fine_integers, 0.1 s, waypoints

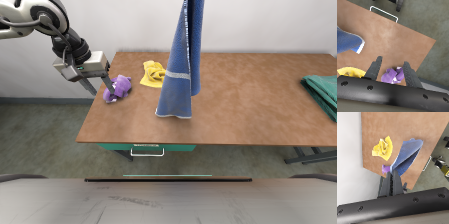R 417 -41 1333, 37 12 -92, -83 -41 -39, 3. L 375 225 1053, 0 0 -100, -13 99 0, 51. Base. Head 0 58. Camera 109 0 1338, 53 0 -85, 0 -100 0
41667,-4097,133279,-23812,14942,-3661,312,37539,22470,105273,-2013,31328,-47,5065,0,0,0,-8,10111

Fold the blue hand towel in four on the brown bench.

41667,-4097,136779,-20766,16996,-4656,59,37617,22478,105338,-2024,31312,-64,5065,-20,-33,-1,-24,10099
